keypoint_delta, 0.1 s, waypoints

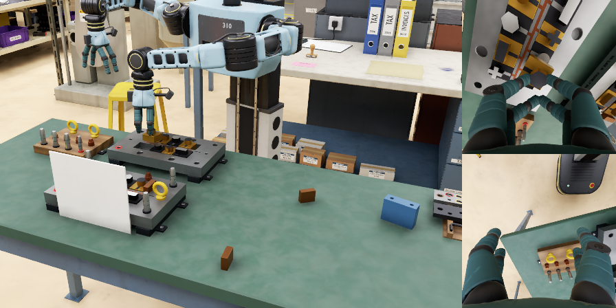R -479 500 1741, 0 100 0, 80 0 -59, 112, tips 19 -66 131, 19 66 131, -19 66 131, -19 -66 131. L -262 598 1383, -2 100 -7, 8 -7 -99, 17, tips 18 16 130, 19 -18 131, -19 -5 126, -19 5 126. Base. Camera 717, 1 44 90, 100 -1 0

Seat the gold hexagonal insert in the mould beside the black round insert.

R501500500500499499500499499t500500500i500500500m500500500r500500500 L473516511498501513498499483t500477489i501537477m500521487r500479487 B500499500
